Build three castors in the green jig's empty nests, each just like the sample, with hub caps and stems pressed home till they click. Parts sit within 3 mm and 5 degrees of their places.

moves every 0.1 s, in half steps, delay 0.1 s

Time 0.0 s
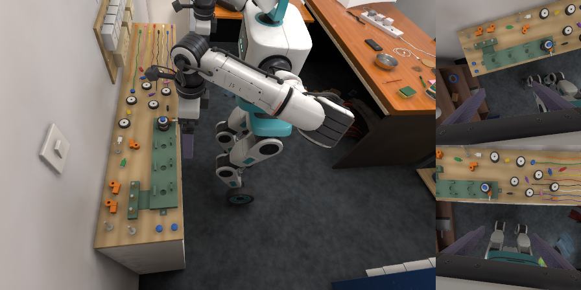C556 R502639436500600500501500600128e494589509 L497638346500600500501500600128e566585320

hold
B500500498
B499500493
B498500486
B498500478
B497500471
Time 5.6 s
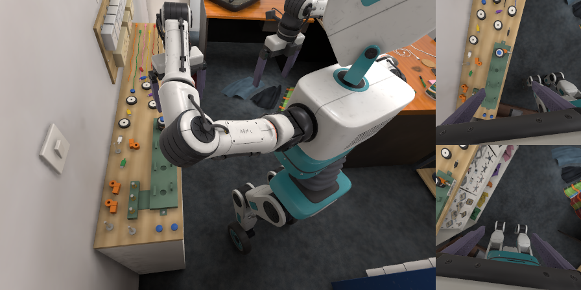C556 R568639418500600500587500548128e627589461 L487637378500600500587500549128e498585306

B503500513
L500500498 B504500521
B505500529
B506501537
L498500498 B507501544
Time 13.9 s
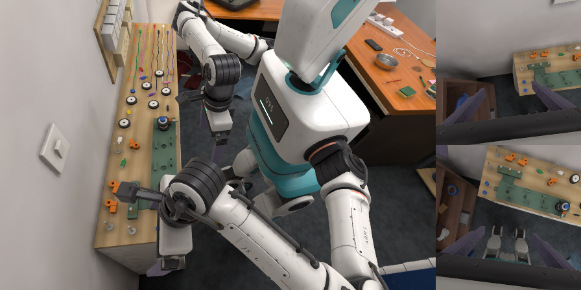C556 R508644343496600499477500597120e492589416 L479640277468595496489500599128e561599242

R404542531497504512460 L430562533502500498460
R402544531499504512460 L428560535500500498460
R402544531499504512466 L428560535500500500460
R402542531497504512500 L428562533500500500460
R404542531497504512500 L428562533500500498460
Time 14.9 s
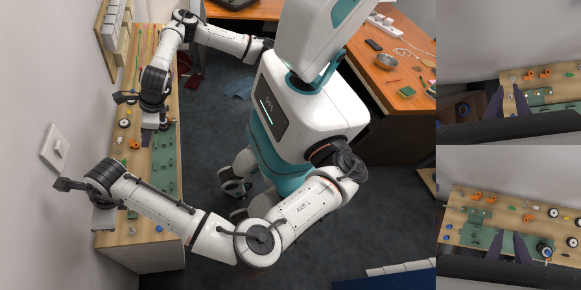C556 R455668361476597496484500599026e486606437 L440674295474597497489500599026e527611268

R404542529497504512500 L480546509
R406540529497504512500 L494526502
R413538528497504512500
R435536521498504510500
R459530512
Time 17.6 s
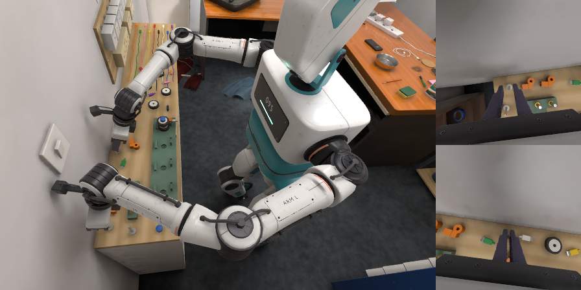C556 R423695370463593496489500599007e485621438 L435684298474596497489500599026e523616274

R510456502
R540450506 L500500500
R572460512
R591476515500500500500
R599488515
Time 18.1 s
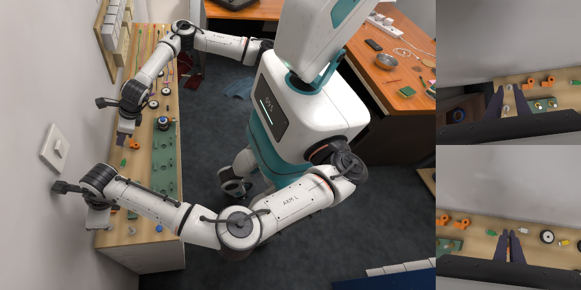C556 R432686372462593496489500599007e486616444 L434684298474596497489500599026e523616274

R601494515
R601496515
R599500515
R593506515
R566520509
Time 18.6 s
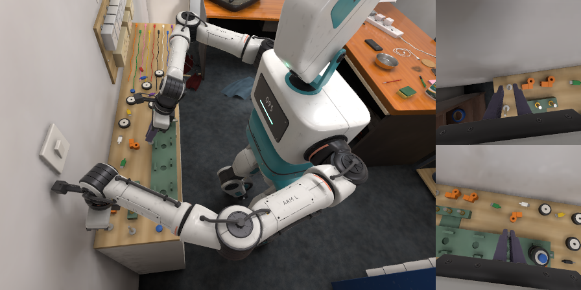C556 R459684376462592495489500599007e489614453 L434684298474596497489500599026e523616274

R536534504
R516526501
hold
hold
hold
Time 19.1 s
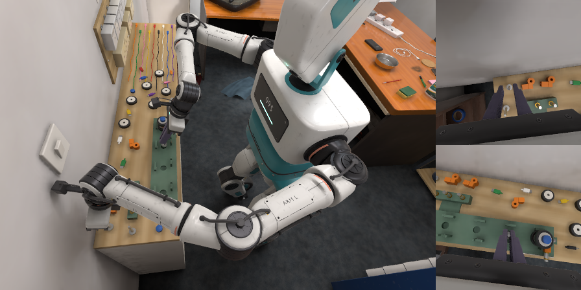C556 R468688377463593496489500599007e489616454 L434684298474596497489500599026e523616274

R496504500 L498516500
R494506498 L498532500500502500500
R496512498 L498544500
R498516500 L498546500e496516504
R500514500 L500534500
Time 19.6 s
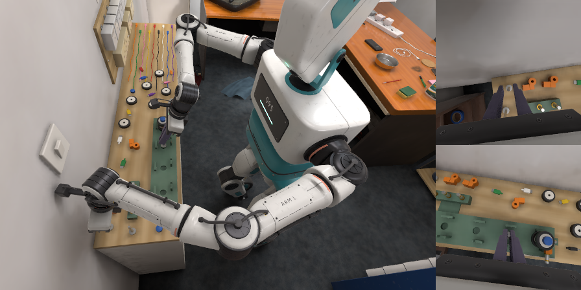C556 R468690377463593496489500599007e489617454 L434690298474596497489500599026e522620274

R500508500 L500518500
L500508500
L500502500
hold
R500500500500500500519 L500498500500500500474
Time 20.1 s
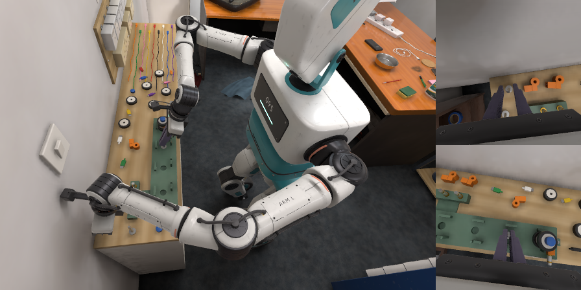C556 R468692377463593496489500599007e489618454 L434695298474596497489500599026e522621275

L500500500
hold
hold
hold
hold
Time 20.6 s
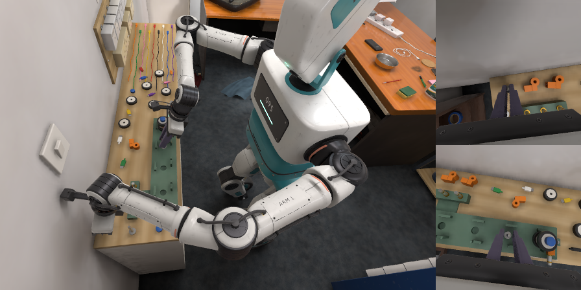C556 R468692377463593496489500599026e489618454 L434695298474596497489500599007e522621275

hold
hold
R500474502 L502476502
R498448506500500500536 L506450506
R493426520 L517432525
R488424541 L532434550
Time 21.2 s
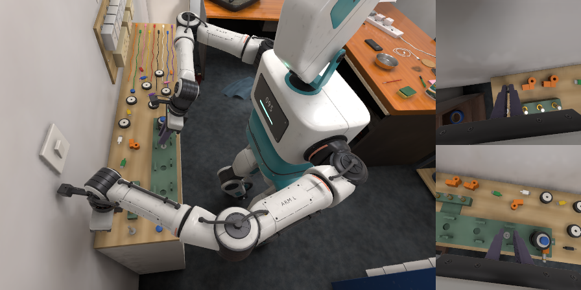C556 R467685378463593496489500599026e489615455 L435688299474596497489500599007e523619274

R481450569500500496500 L547454570
R474484589502500492500 L554480581e504474498
R469510597502500492500 L556496585
R469522597500500494500e552514575 L558498587502500498500
R471526599500502494500e555514569 L560498589
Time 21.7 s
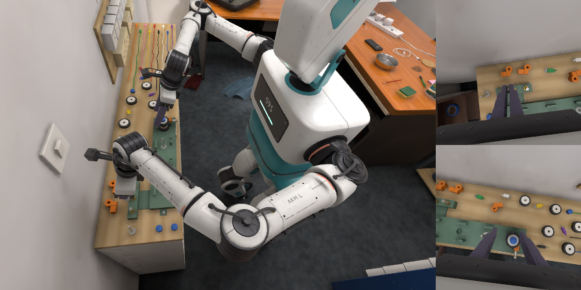C556 R461677399467594496489500599062e499613472 L448680319473596497489500599007e524611273

R471526599502502494500e551514557 L560498589
R471528597502500494500e550514549 L558500589
R471526597500500496500 L556500587
R471528597500500496500 L556512583
R474532589502500494500 L550528575
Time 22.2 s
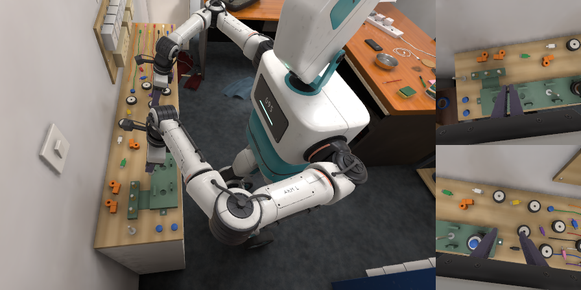C556 R453685426472596496489501599062e514617488 L464679343473596497489500599007e521609279

R481540561 L532544548
R490542532 L515548521
R497528512 L504532506
Le500498500
hold
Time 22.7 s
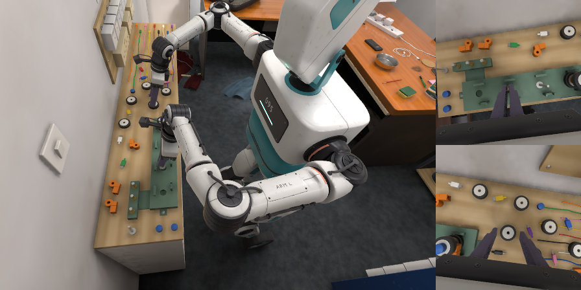C556 R449693437474597497489500599062e519620492 L470689352474596498489500599007e518613285

hold
R498512498 L502504500
R498524498 L502508500
R498532500 L502514500
R498534500 L500516502
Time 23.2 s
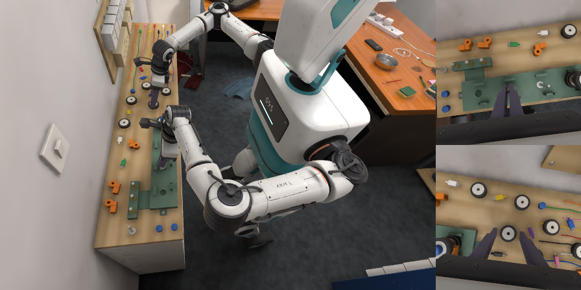C556 R449697437474597497489500599062e519620492 L470690352474596498489500599007e518613286

R500526500 L500514502
R500514500 L500508500
hold
R500502500
hold
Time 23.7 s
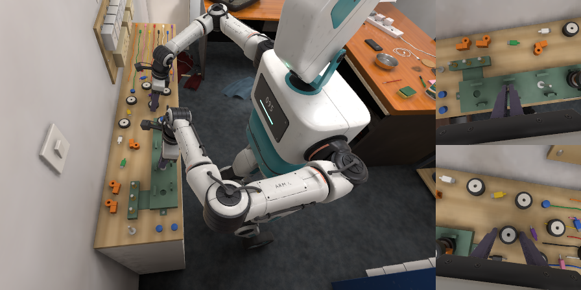C556 R449701437474597497489500599062e518621491 L471692352474596498489500599007e518614286

R500500500500502500460 L500504498500500500519
R500500500500502500460
R500500500500500500460
hold
hold
R500500500500500500460
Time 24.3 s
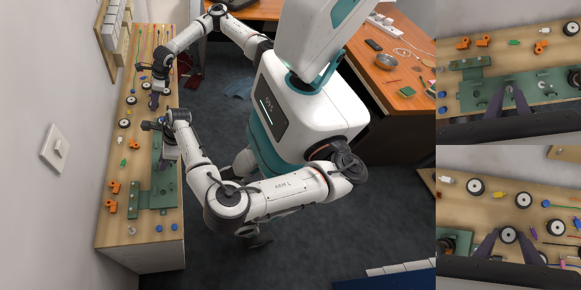C556 R449701437474597497489500599046e518621491 L471693352474596498489500599026e518614286

R500500500500500500490
R500500500500500500490
R500500500500500500490
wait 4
R500474498 L500476500
R500446496 L498452498
R505422482 L495430486
R510414462 L490422467
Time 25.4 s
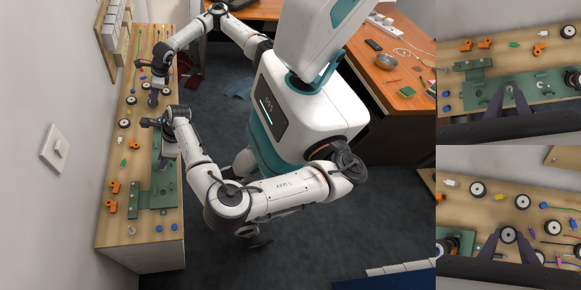C556 R449696437474597497489500599046e518620492 L470687352474596498489500599026e518612285

R517428435e469474476 L483438443e522468459
R522452415e456474464 L476466421e527484447
R525474403 L470494408e527500445
R525490399 L469508406e527512447
R525494397 L469516406e529514449
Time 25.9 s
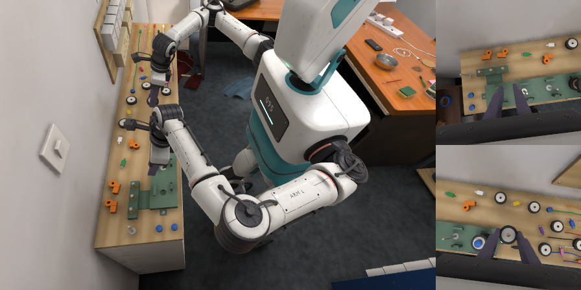C556 R454680418474597498490499599046e510614485 L465675335474596498489499599026e524606274

R527496397 L471516406e526512457
R527494395 L471516406
R525494395 L471516406
R525496397 L471516406
R527496397 L472516413
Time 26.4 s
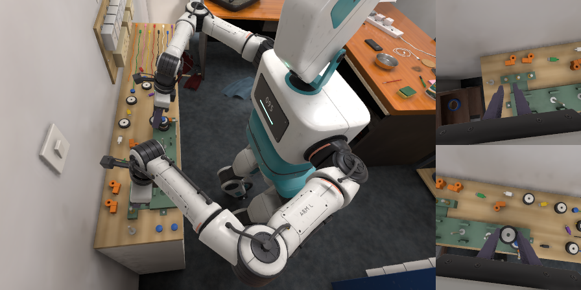C556 R461678390474597498490499599046e494611465 L457679310474597498489499599026e531611262

R527494397 L479520435
R525494397 L486520459
R525498397 L493512480
R525502403e488490409 L498504494
R519518433e495498436
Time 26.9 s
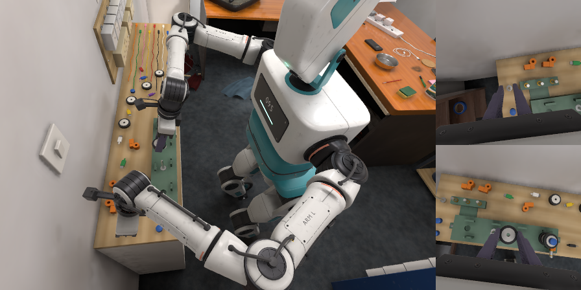C556 R468677362475597498490499599046e486610438 L452684294474597498489499599026e534614258

R510532464e496514466 Le498492504
R503526486
hold
hold
hold
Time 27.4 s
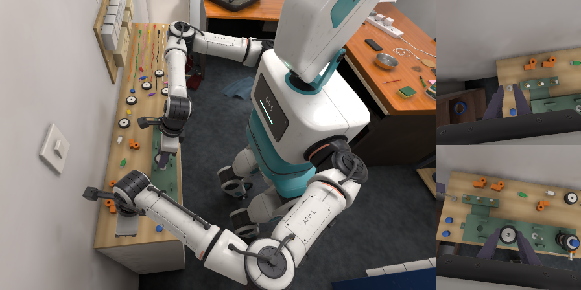C556 R471682352474597497490500599046e485611428 L452684294474596498489500599026e534613258

R500502500
R500506502
R500512502
R500520500 L500502500
R500532500 L502516502
R500544500 L504530502
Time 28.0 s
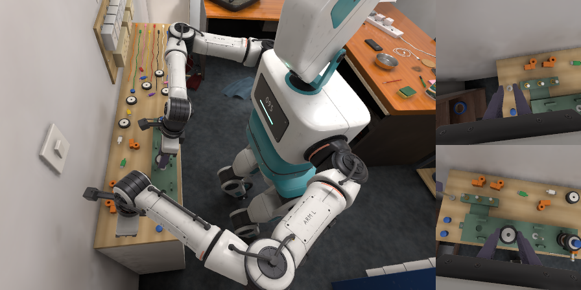C556 R471685352474597497490500599046e485612429 L452684294474596498489499599026e534614258

R500552500 L502538502
R498548500 L500536500
R500532500 L500536500
R500516500 L500530500
R500506500 L502518500
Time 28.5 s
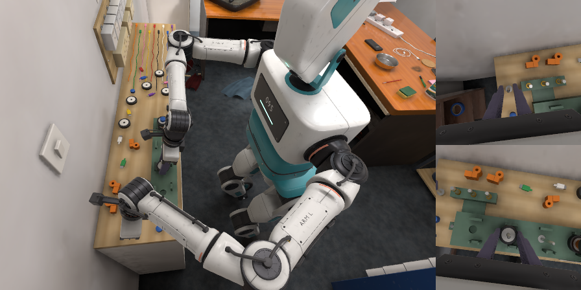C556 R471696352474597497490500599046e484618428 L452693295474596498489499599026e534618258

R500502500
hold
R500500500500500500517 L500500500500498500474
hold
hold
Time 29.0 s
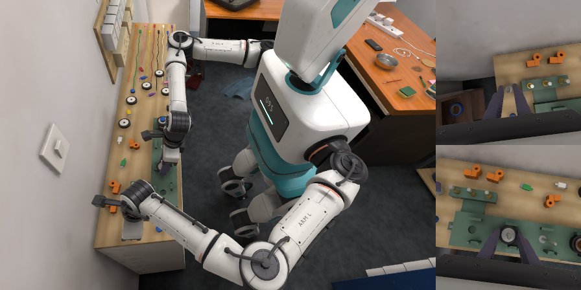C556 R471697352474597497490500599046e484619428 L453695295474596498489499599026e534619258

hold
hold
hold
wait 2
R500474500 L502474504
R500446504 L507450512
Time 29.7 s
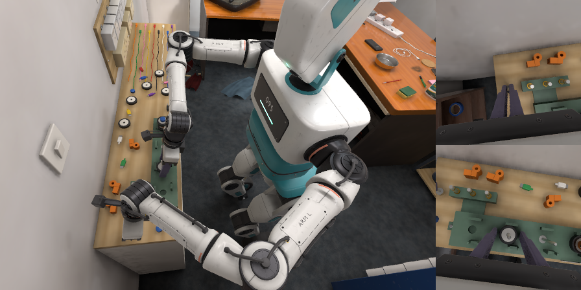C556 R471697352474597497489500599063e484619428 L453695295474596497488499599007e534619258

R497420526 L526448539e500468502
R491412552 L545464570e496468508
R486434585500508500500 L556478589e491480512
R483466611500516500500 L559490593e487488515
R480492623502516500500 L558496591
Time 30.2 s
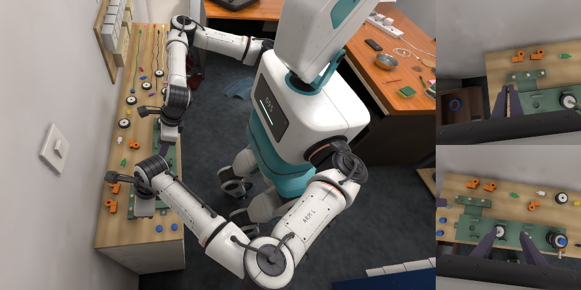C556 R469679363474596497492500600063e486610440 L461685308473596497488500599007e534613259

R480504625502514498500 L554500587
R482508625500514498500 L541518562
R482508625500514500500 L522534535
R480508625502514500500 L509526514
R480508625502514498500 L502510504
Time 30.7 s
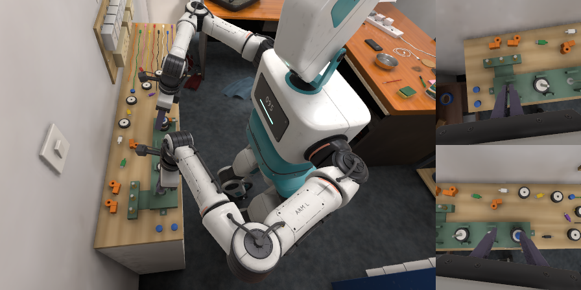C556 R464678397474597500505501600063e497612470 L473688327474596497488500599007e529613265

R482506625502514500500
R482506625502514500500 L500500500
R480506625502514500500
R480506625502514500500
R480506625502514500500
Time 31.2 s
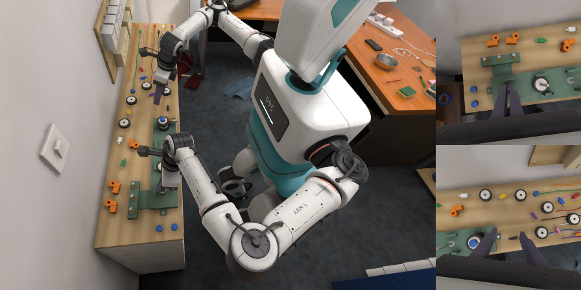C556 R458680431474597504518501598063e517616491 L473689327474596498488499599007e529614265

R480506625502514500500
R480506625502512500500
R480506625500512500500
R482506625500514500500
R482510623502514500500
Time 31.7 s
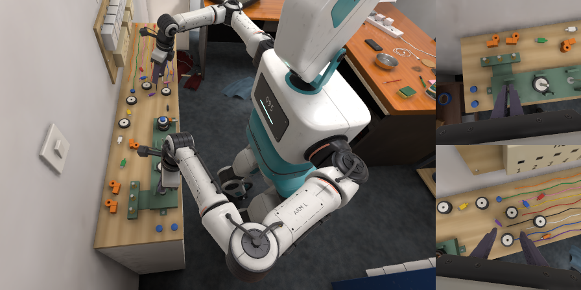C556 R453682465476597507530500596063e534619500 L473689327474596497488499599007e529614265

R482522615502514502500
R483536601502512502500
R489546566502508500500
R495548528
R498532506
